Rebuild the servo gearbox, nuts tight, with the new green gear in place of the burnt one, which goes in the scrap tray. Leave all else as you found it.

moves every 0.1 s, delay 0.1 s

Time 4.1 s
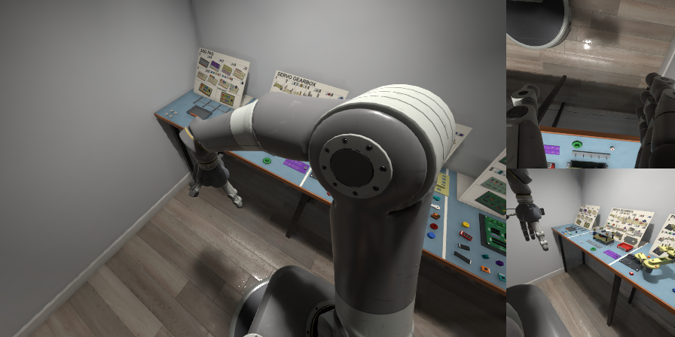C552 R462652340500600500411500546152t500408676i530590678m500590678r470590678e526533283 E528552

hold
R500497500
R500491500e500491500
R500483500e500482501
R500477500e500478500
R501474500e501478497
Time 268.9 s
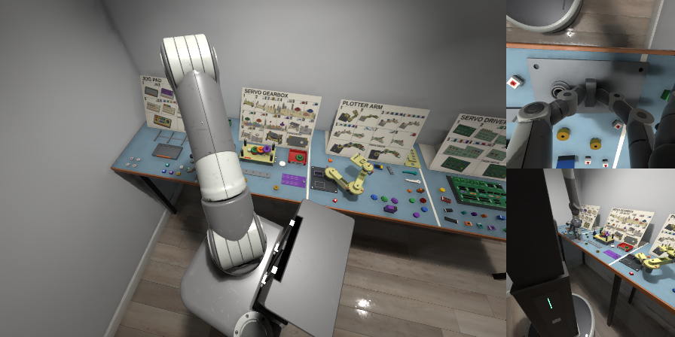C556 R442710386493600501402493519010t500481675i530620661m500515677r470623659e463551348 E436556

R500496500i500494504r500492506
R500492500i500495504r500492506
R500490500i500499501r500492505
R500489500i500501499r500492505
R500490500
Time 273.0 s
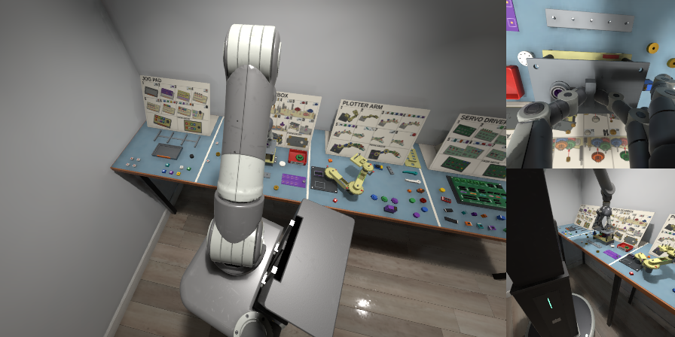C556 R501684417493600502402493519009t500482674i530601674m500514677r470594677e495545346 E436556

R500505500
R500505500
R500504500
R500504499
R500505499
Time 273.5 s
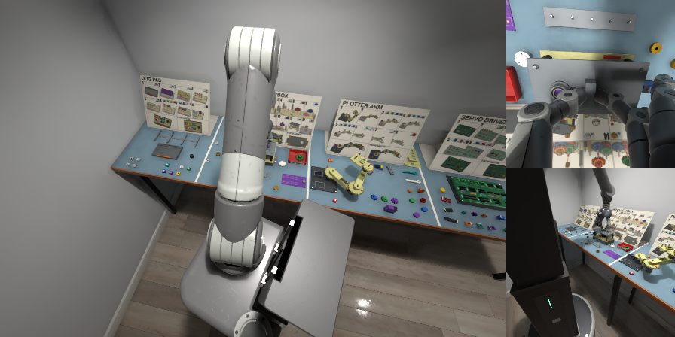C556 R501686417493600502402493519009t500482674i530601674m500514677r470594677e495547347 E436556

R500505500
hold
R500500500
hold
hold
R500500500t500520491i500504497m500469485
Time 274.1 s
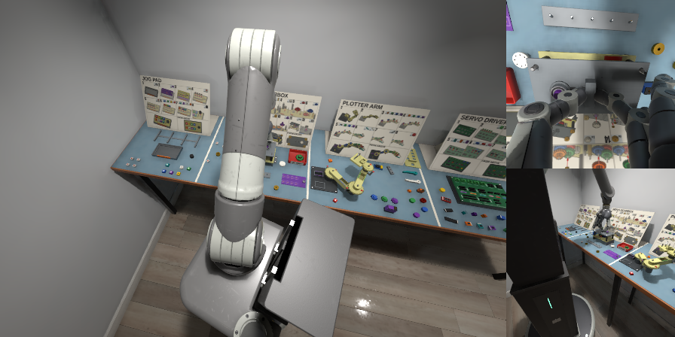C556 R501688417493600502402493519009t500482674i530601674m500514677r470594677e495548348 E436556

Rt500505498i500501499m500492497
Rt500499500i500501500m500501500
Rt500498500m500502500
Rt500498500
hold
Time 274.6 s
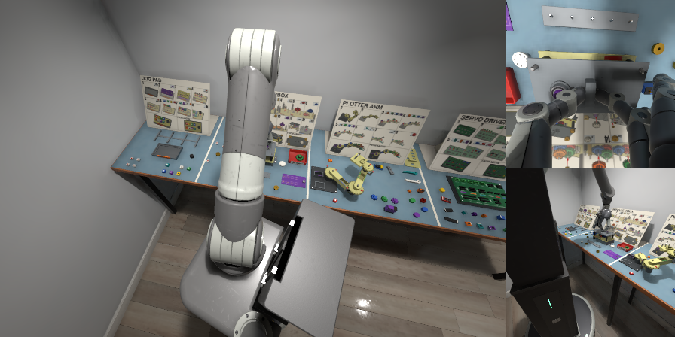C556 R501688417493600502402493519014t500480675i530601675m500517678r470594677e495548348 E436556

R500498499t500498500i500505497m500502500r500506497
R500491499
R500485500t500499500r500505498
R500483500i500509494m500502500r500512493
R500485500i500514490r500516490
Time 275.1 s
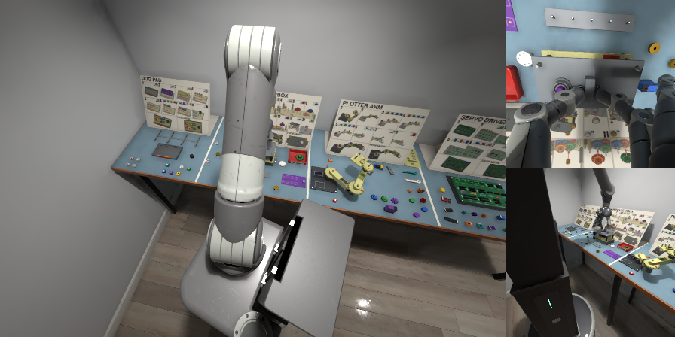C556 R501684417493600502402493519018t500478675i530606672m500519678r470600674e495546346 E436556

R500492500t500499501r500516489
Ri500510492r500514490
Rr500510492
Ri500505495m500501500r500507494
Rt500499501i500504496m500502501r500504497
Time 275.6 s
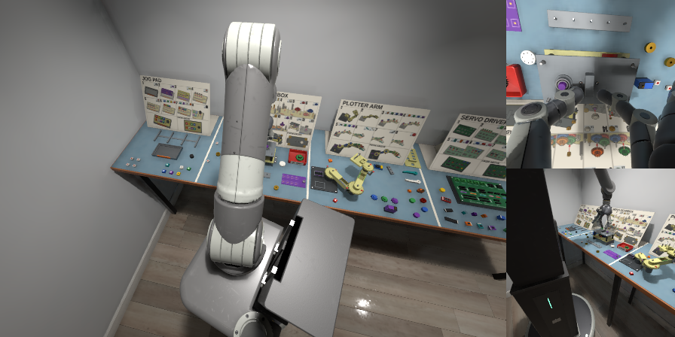C556 R501681417493600502402493519020t500477676i530620661m500520678r470621660e495544344 E436556

Rt500486505i500504496m500514505
Rt500462507i500503497m500538506r500501499
Rt500445503i500503497m500554502
Rt500443496m500556496
Rt500459493i500503497m500537494r500501499
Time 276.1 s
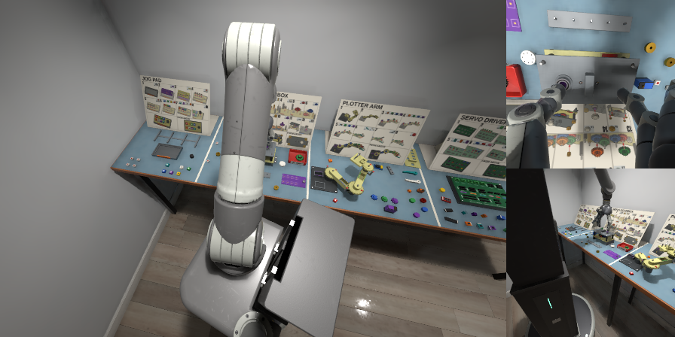C556 R501681417493600502402493519102t500438683i530618663m500563684r470624657e495544344 E436556

Rt500478494i500503497
Rt500491496
hold
R500499500i500506495
R500497500
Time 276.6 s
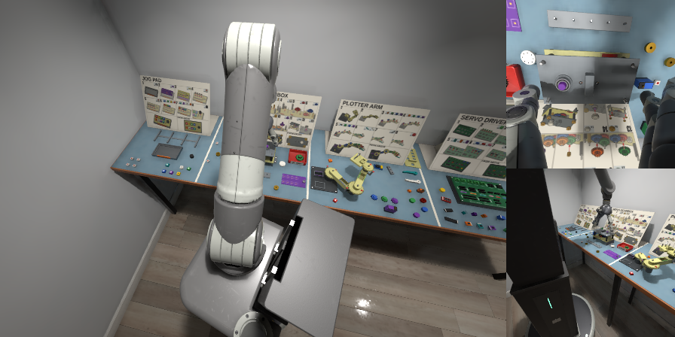C556 R501681417493600502402493519152t500409676i530615665m500590679r470625657e495544344 E436556

R499493500t500505500i500509492m500495500
R497489500t500512500m500489500
R491489500t500512500m500489499
R482494501499501500500t500510499m500490499
R474498502499502500500t500507499m500490499
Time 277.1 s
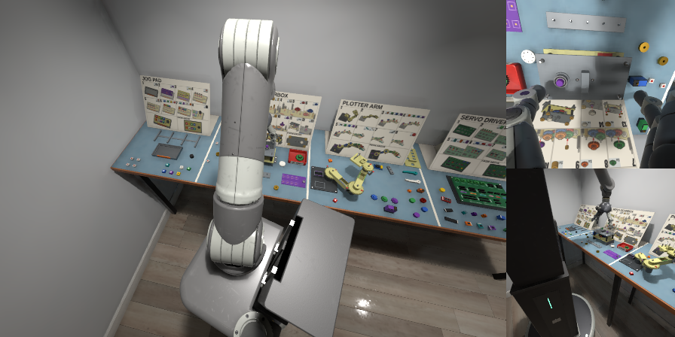C556 R498676417493600502402493519136t500419676i530620661m500578679r470625657e493542343 E436556

R469500502500502500500t500507500m500489500
R467500501t500506500m500488500
R467500501500501500500t500507500m500488500
R467500502500502499500t500507500m500488500
R467500503500502500500t500508500m500488500
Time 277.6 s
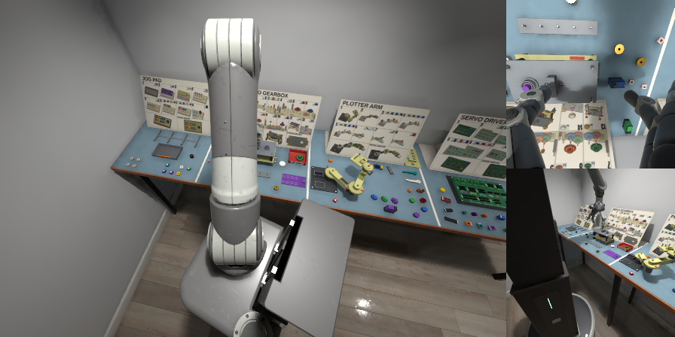C556 R481676418494600502403494522109t500429676i530620661m500561678r470625657e486542343 E436556

R467500502500502500500t500508500m500488500
R468503502t500509500m500488497
R468507502500501500500t500509500m500488491
R469512502500502500500t500510499m500487485
R472516501500502500500t500510499m500488485
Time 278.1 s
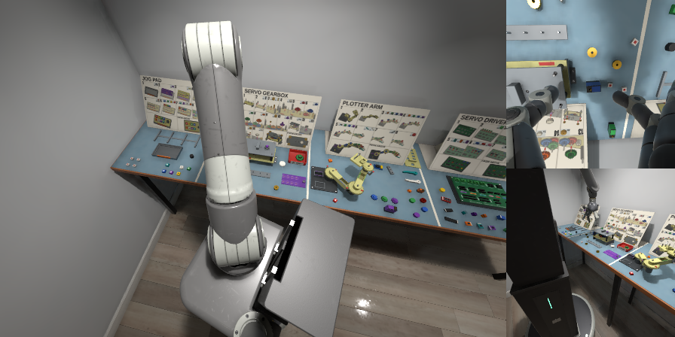C556 R463678419495600502404494526079t500440676i530620661m500542672r470625657e477544344 E436556

R476520501500502500500t500509500m500489491
R479524502500502500500t500511494m500492496
R480526501500502500500t500512489m500497499
R481526501t500512485m500497499
R482525501500501500500t500513487m500498500
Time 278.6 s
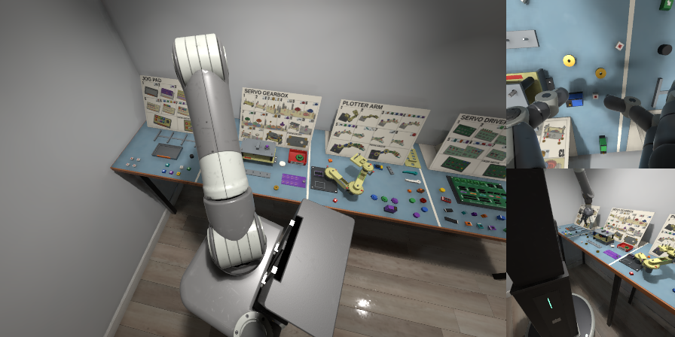C556 R450691420495600501405495530049t500457669i530620661m500529660r470625657e468551350 E436556

R484523501500502500500t500510492
R487519501t500508496
R492515500t500498503i500504496m500497499r500499501
R497510499t500492505m500500499r500500501
R499506500t500501500m500501500
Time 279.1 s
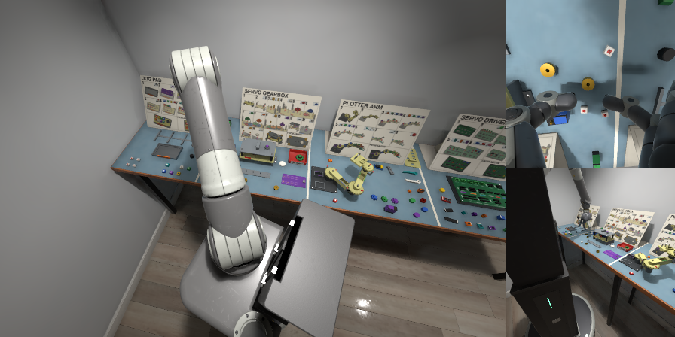C556 R444702420496600501405496531036t500467659i530620661m500526660r470624657e463559355 E436556

Rt500505498i500503497m500501501
R500501500i500503497
Ri500503497r500501499
Rt500502499i500503497
R500501500i500503497r500502498
R500507500
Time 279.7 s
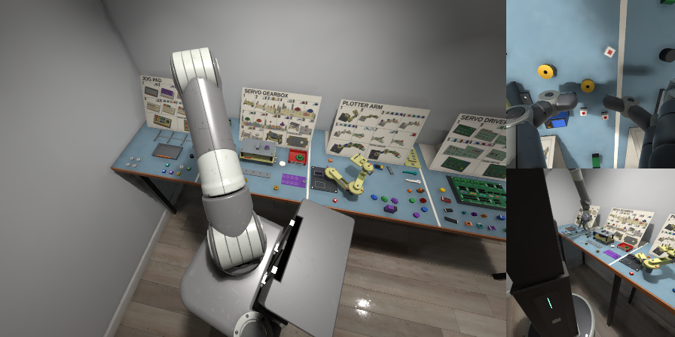C556 R443703421495600501405495531034t500470658i530617663m500527660r470623659e463560356 E436556

R501513500
R501518500i500506495
R500518500i500506495r500503497
R500516500
R500511500t500505500i500507493m500494500r500502498
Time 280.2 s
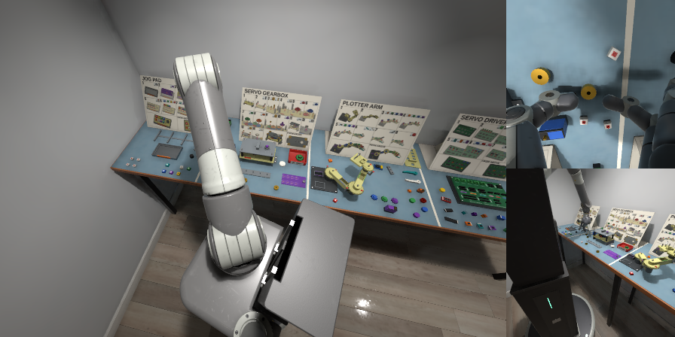C556 R444710421495600501405495531033t500471658i530617663m500527660r470623659e462565359 E436556

R500505499
hold
R500500500t500503500m500494500
Rt500503500m500494500
Rt500503500m500494500
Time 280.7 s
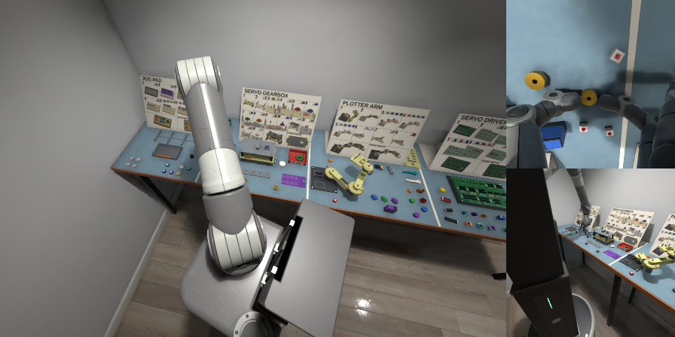C556 R444713421495600501405495531022t500475658i530619662m500521660r470622660e462567360 E436556

Rt500498500m500494500
Rt500500499m500498498
Rt500502498i500503497m500495497r500501499
Ri500499500r500497502
R501498499t500505499i500498502m500495498r500495504
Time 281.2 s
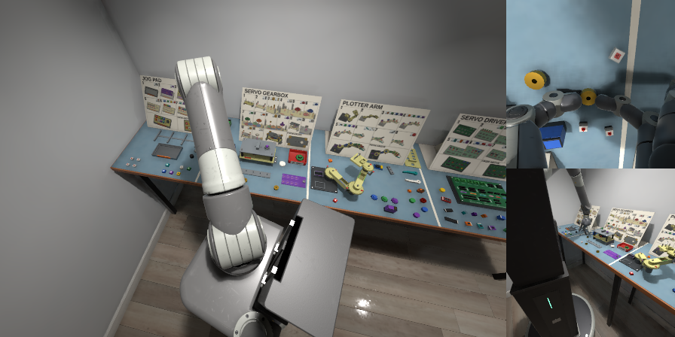C556 R444714421495600501405495531017t500476658i530618663m500516660r470621660e462567360 E436556

R500492500t500505498i500497502m500494497r500494504
R500487500i500497502m500493497r500496503
R500485500t500505498i500496503r500497502
R500487500i500498501r500499501
R500493500
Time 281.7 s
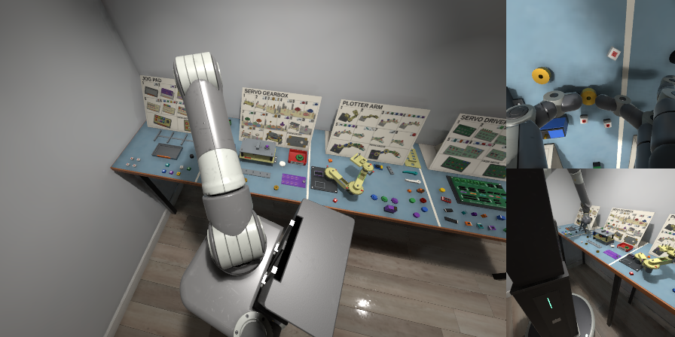C556 R444708421495600502405495531017t500476658i530608670m500516661r470608670e462564358 E436556

R500498500
Ri500496502r500499500
Ri500494504r500499500
R501498500500501500500
R504492501500503500500i500495503r500495503
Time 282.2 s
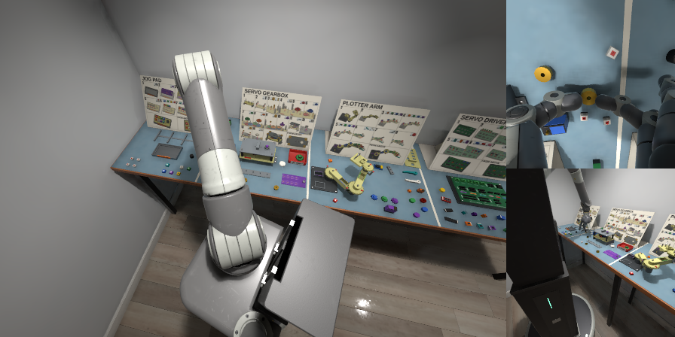C556 R444707421495600501405495531017t500476658i530605672m500517661r470607670e463563358 E436556

R509482502500506500500i500499500r500493504
R516468504500510500500
R524459505500514500500i500499500
R531458507500516500500i500497501r500497501
R538465510500517500500i500496502m500492496
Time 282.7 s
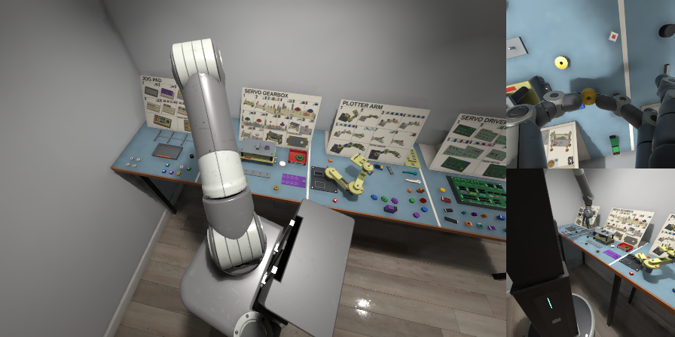C556 R453692423496600503413495548017t500476658i530601673m500517661r470601674e466554352 E436556

R546479512499517500500i500496502r500497501
R552493513499516500500i500496502r500496501
R551499513500515500500
R542501511500513500500
R526506507500508500500
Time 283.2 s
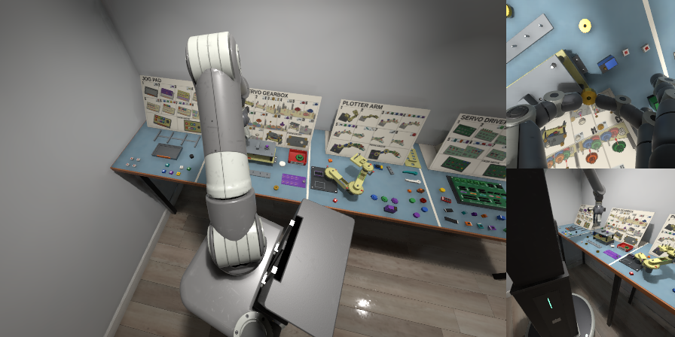C556 R478684429496600504431495573017t500476658i530596676m500517661r470595676e475551351 E436556

R511509503
hold
R500501500
hold
hold
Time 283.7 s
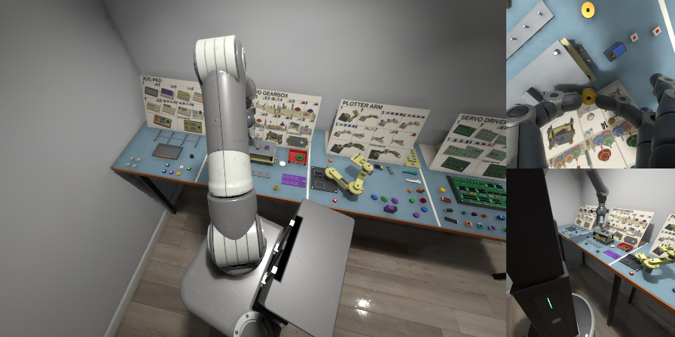C556 R483687431496600504435495576017t500476658i530596676m500517661r470595676e478553354 E436556

hold
R500501500
R500503500500501500500
R500505500
R500505500
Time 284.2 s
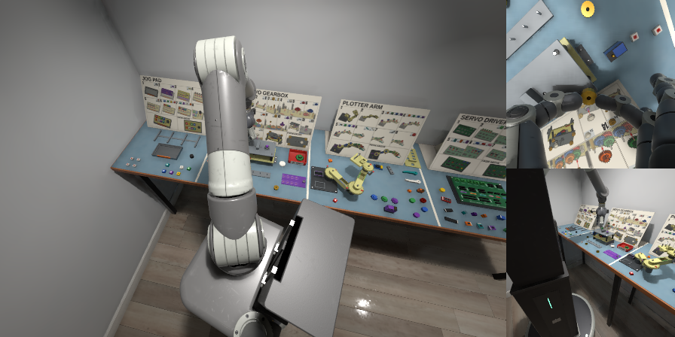C556 R483688431497600504435495576017t500476658i530596676m500517661r470595676e478554354 E436556

R500505499
R500504500
R500504500
R500503500
R500500500
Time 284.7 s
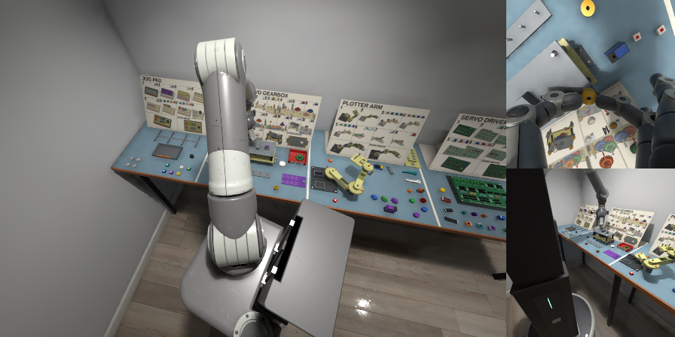C556 R483690431497600504435495576017t500477658i530596676m500517661r470595676e478555355 E436556

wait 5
Rt500503498i500499500m500494497
Rt500501499m500498499
Rt500499500i500501500m500501500
Rt500497500i500501500m500503500
Rt500496500m500504500
Rt500492500i500509495m500510500r500510495
Rt500496500i500516490r500520489
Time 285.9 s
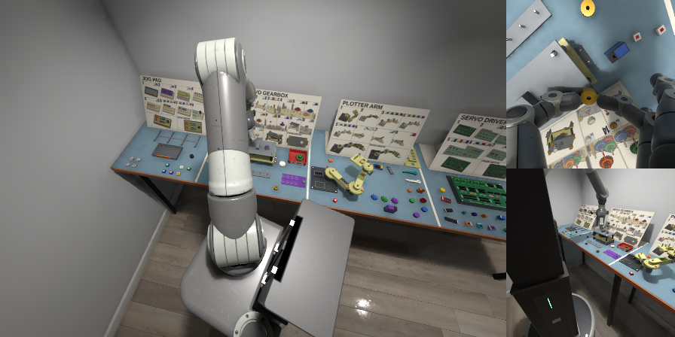C556 R483690431497600504435495576022t500474658i530596676m500519661r470595676e478555355 E436556

Ri500517490r500518490
Ri500518488r500515490
Ri500513491m500501499r500512492
Ri500510492r500510493
Rr500507494
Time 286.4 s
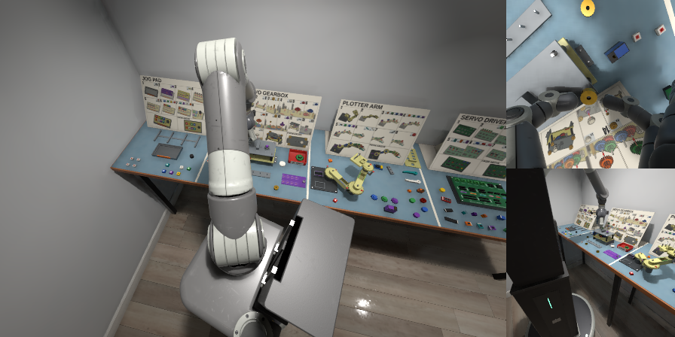C556 R483690431496600504435495576033t500470658i530621661m500527660r470620661e478555355 E436556

R500498500
R499491499i500503498r500502498
R495485495500499500500r500505496
R481489482500496500500i500502498r500505496
R466498469500493500500
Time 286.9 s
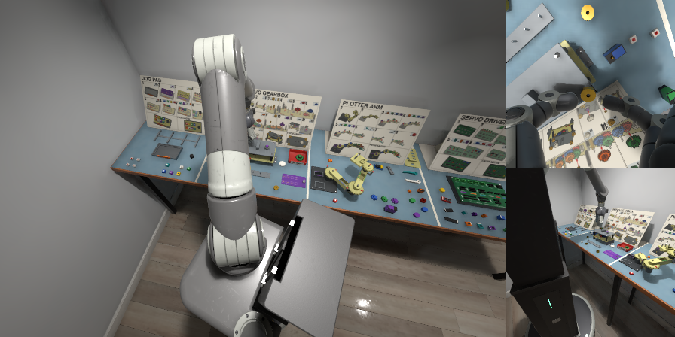C556 R481686429496600504434494575034t500470658i530624657m500527660r470623658e477552353 E436556

R459507463500492500500
R461516464500492499500
R468529471500492500500
R477538479499493500500
R487533488499495500500
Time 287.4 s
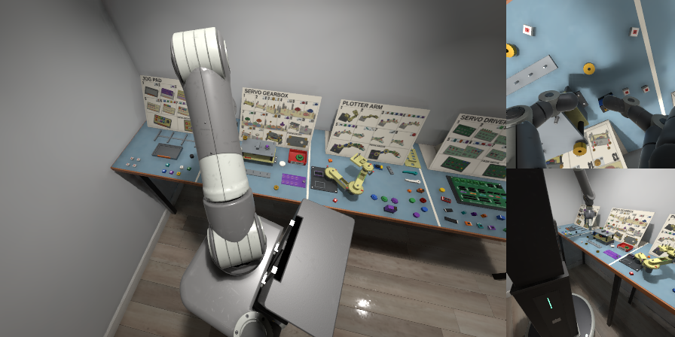C556 R462695412496600504424494565034t500470658i530625657m500527660r470623658e470548347 E436556

R493521494
R498509497
hold
hold
R500506501
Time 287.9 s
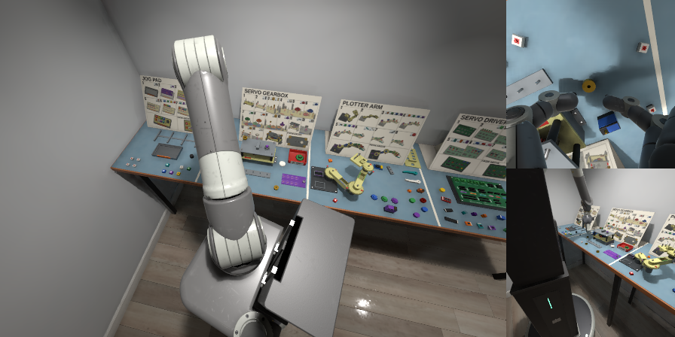C556 R459703409496600503422495562034t500470658i530625657m500527660r470623658e468552351 E436556

R500513501
R500517500500499500500
R500519500
R500516501
R500512500t500504500m500496500
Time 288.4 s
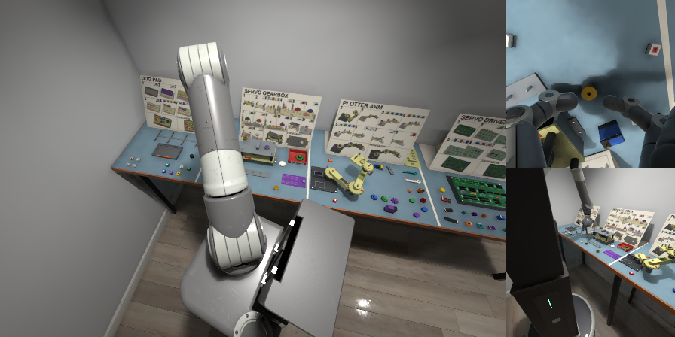C556 R459711409496600503421495561034t500470658i530625657m500527660r470623658e468557355 E436556

R500507500t500505500m500495500
Rt500505500
Rt500504500m500495500
Rm500495500
Rt500503500m500495500
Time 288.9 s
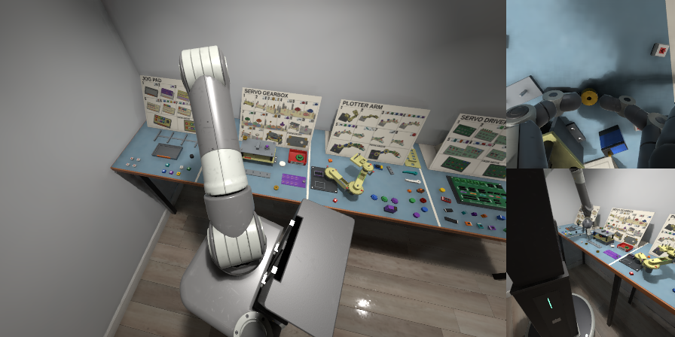C556 R459714409496600503421495561022t500476658i530625657m500521660r470623658e468560357 E436556

Rt500503499m500495500
Rt500499499m500495500
Rt500500499m500499500
Rt500501499i500497502m500497498r500499500
Rt500504499i500493506m500495497r500495504
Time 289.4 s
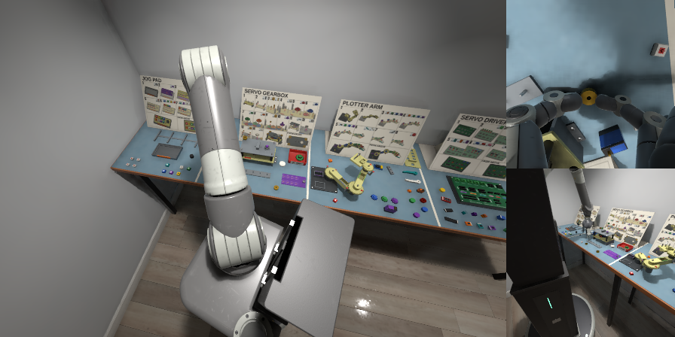C556 R459714409496600503421495561017t500476658i530625657m500517660r470623658e468559357 E436556

Ri500493506r500492507
R500499500t500505498i500492506m500494497r500493506
R500494500i500492506r500494504
R500488500i500492506r500495504
R500485500i500492505r500497502
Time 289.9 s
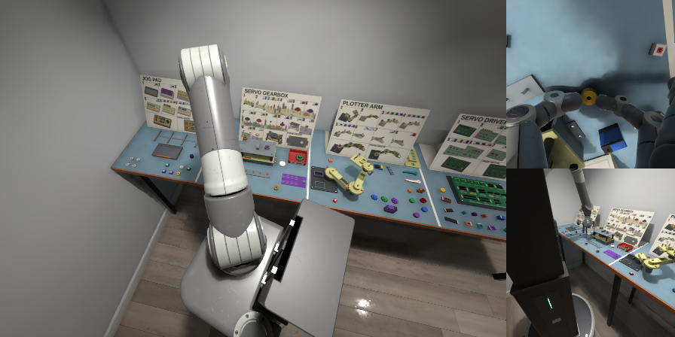C556 R459712409496600503421495561017t500477658i530614666m500517660r470609669e468559356 E436556

R500486500i500492505
R500491500i500492505
Ri500492505r500498501
Ri500492504
hold
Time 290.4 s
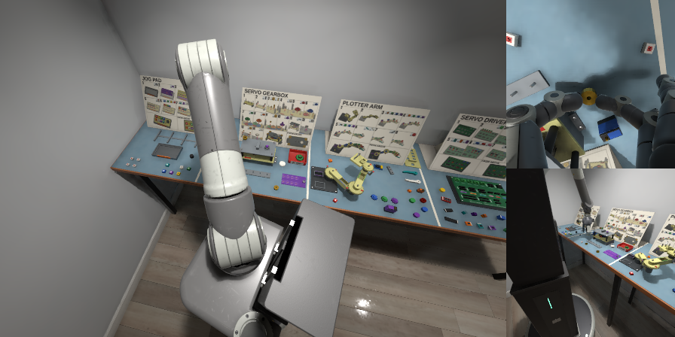C556 R459707409496600503421495562017t500477658i530602673m500517660r470607671e468555353 E436556

R500499500500501500500i500496502r500497502
R502493500500503500500i500496501r500496502
R504484501500507500500
R507471501500513500500
R512460501500519500500m500494498r500497501
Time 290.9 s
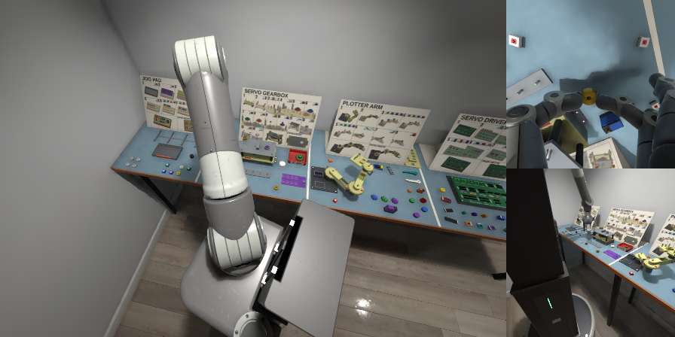C556 R460702409496600504427495568017t500477658i530594676m500517660r470602673e468553351 E436556

R518456502500523500500
R526460503499525500500r500496502
R534477505499523500500m500493497r500496502
R538494507500520500500
R527505505499513500500
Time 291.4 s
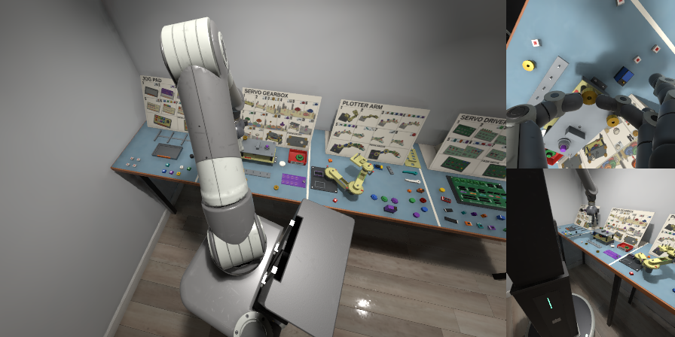C556 R474684412498600505462494592017t500477658i530594676m500517661r470597675e469542341 E436556

R512509502499505500500
R503507500500501499500
hold
hold
hold
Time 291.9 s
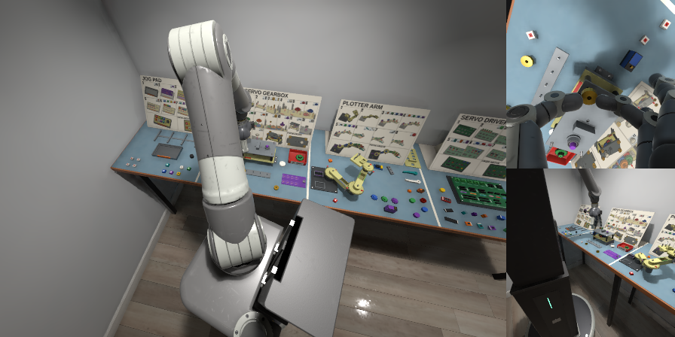C556 R480687412498600505470495595017t500477658i530594676m500517661r470596676e471544343 E436556

R500501500
R501503500
R501505500
R500505500
R500505500
R500504500
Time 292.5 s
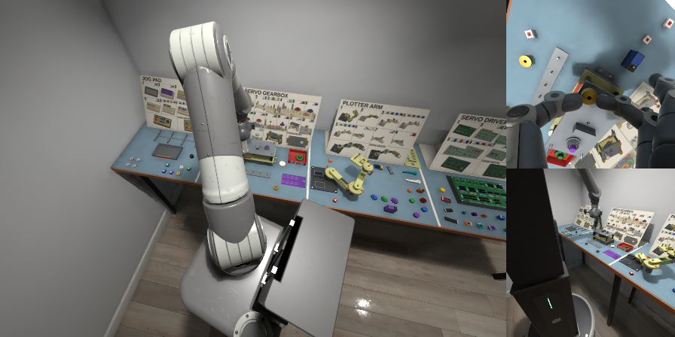C556 R480688412499600505470495595017t500477658i530594676m500517661r470596676e471545344 E436556

R500504500
R500504500
hold
R500500500
hold
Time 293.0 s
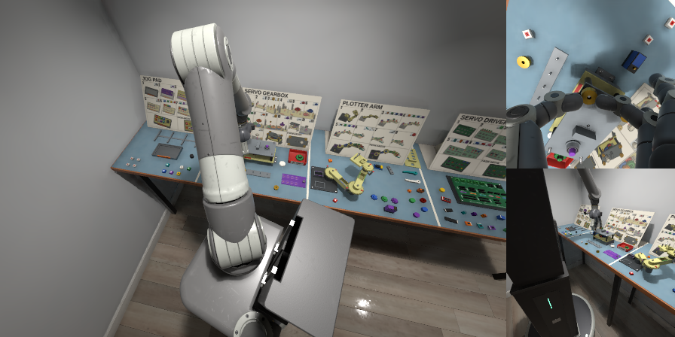C556 R480690413499600505470495595016t500477658i530594676m500517660r470596676e471546346 E436556

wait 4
Rt500503499m500496498r500499500
Rt500499500m500499500r500499500
Rt500498500m500502500r500501500
Rt500497500m500503500r500501500
Rt500496500i500502499m500506500r500502499
Rt500494500i500516492m500509500r500514492
Rt500496500i500520489r500520488
